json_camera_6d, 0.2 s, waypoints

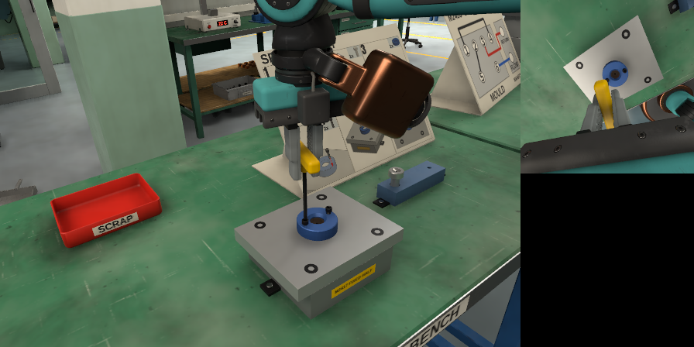R 58 -8 511, 7 87 48, 96 -19 19, 15. Camera 422, -7 -87 -48
{"arm": {"position": [0.058, -0.008, 0.511], "rotation": [-0.256, -0.453, 0.854, 0.964, -0.187, 0.190], "gripper": 0.015}}

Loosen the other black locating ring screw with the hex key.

{"arm": {"position": [0.058, -0.009, 0.511], "rotation": [0.677, -0.394, 0.621, 0.733, 0.287, -0.617], "gripper": 0.000}}
